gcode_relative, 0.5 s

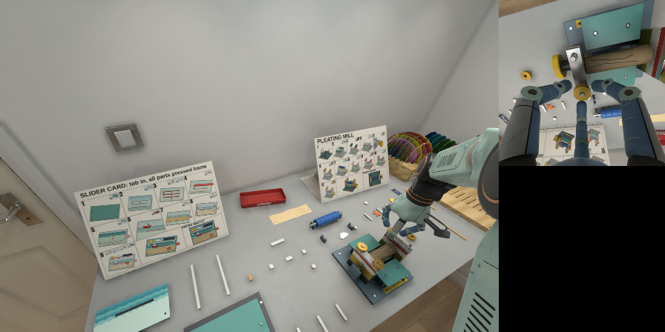R 380 -305 128, 0 0 -100, 41 91 0, 36, tips 0 -26 147, 22 12 146, -22 12 146. Base. Camera 62 201 668, 79 -8 -60, -10 -100 0

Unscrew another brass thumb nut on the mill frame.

G91 G1 X0.0 Y0.0 Z0.0 A0.4 B-0.3 C-56.6 S38.3
